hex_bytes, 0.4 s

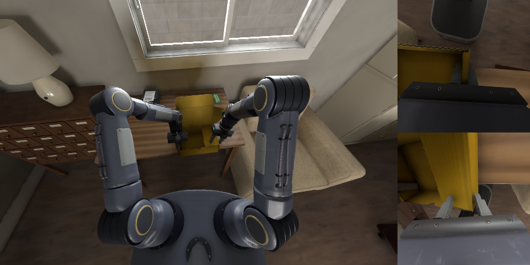R 99 664 408, -30 94 -14, 94 31 10, 48. L -115 719 381, 5 93 -37, -99 0 -14, 9. Base. Head 0 54. Camera 1505, 0 81 58, 100 0 0

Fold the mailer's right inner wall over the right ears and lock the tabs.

8608EB9E94AC4F08769167FB80B801800800800FFF800800800800800
